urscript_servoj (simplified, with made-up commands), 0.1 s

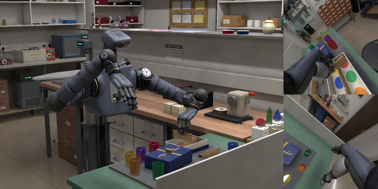R joints 85 54 -45 102 69 -102 36, 548 -308 356, 0 0 -100, 100 0 0, 96, tips 15 -12 123, 21 106 124, 4 106 125, -13 107 122, -28 104 102. L joints 48 44 -41 103 95 -83 -46, 473 146 112, -1 -8 -100, 3 100 -8, 0, tips 17 -44 122, 22 -58 124, 4 -55 123, -10 -40 66, -21 -39 59. Torso joints 692. Base. Camera 1796 -1343 737, -73 66 -21, 67 74 -1
right: servoj([1.4824, 0.9508, -0.7886, 1.7785, 1.2016, -1.7871, 0.6242])
right: rq_move(0)
right: set_thumb([0.015, -0.012, 0.123])
right: set_index([0.021, 0.106, 0.124])
right: set_middle([0.004, 0.106, 0.125])
right: set_ring([-0.013, 0.107, 0.122])
right: set_little([-0.028, 0.104, 0.102])
left: servoj([0.8314, 0.7726, -0.7195, 1.8047, 1.6568, -1.4400, -0.8053])
left: rq_move(255)
left: set_thumb([0.017, -0.044, 0.122])
left: set_index([0.022, -0.058, 0.124])
left: set_middle([0.004, -0.055, 0.123])
left: set_ring([-0.010, -0.040, 0.066])
left: set_little([-0.021, -0.039, 0.059])
set_torso([0.692])
set_base([0.000, 0.000, 0.0000])

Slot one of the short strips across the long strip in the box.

left: servoj([0.8223, 0.7729, -0.7105, 1.7928, 1.6824, -1.4475, -0.8782])
left: set_thumb([0.018, -0.059, 0.115])
left: set_index([0.021, -0.050, 0.121])
left: set_middle([0.004, -0.050, 0.120])
set_base([0.000, 0.000, -0.0001])
